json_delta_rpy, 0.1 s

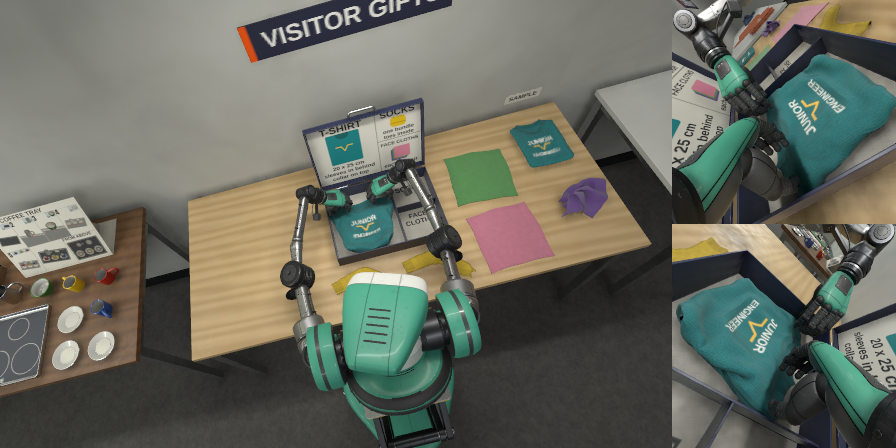R 683 -125 859, 4 0 -100, 2 100 1, 46, tips 15 16 124, 21 77 125, 4 77 125, -12 78 121, -28 80 109. L 679 57 863, 5 0 -100, 1 100 0, 45, tips 15 -17 124, 21 -77 126, 4 -77 125, -12 -78 122, -28 -80 109. Base. Camera -155 25 2270, 48 4 -87, -21 -97 -16

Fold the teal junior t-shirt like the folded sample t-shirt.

{"right": {"position": {"x": -0.6, "y": -0.3, "z": -5.5}, "grip": 0.48}, "left": {"position": {"x": -0.8, "y": -0.8, "z": -5.4}, "rotation": {"roll": -0.2, "pitch": 0.5, "yaw": 0.0}, "grip": 0.48}}
